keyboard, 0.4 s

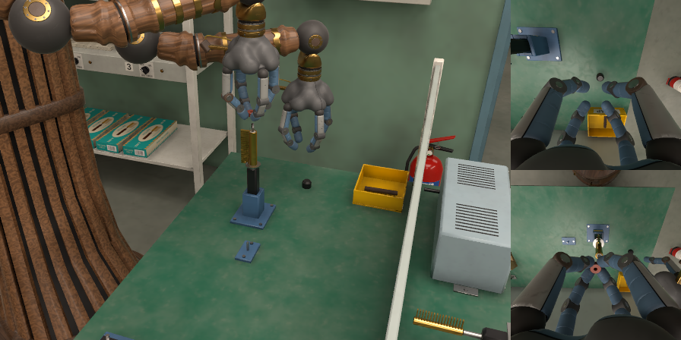R -12 491 1115, -1 100 -1, 90 1 44, 14, tips 0 -17 177, 17 0 178, 0 17 178, -17 0 178. L 128 639 1249, -2 100 0, -45 -1 90, 39, tips 0 29 179, 30 0 179, 0 -29 179, -30 0 179. Camera 1550, 0 50 86, 100 1 0

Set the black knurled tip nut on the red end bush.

R> d3 f12 w8 x14 L> d11 f81 w10
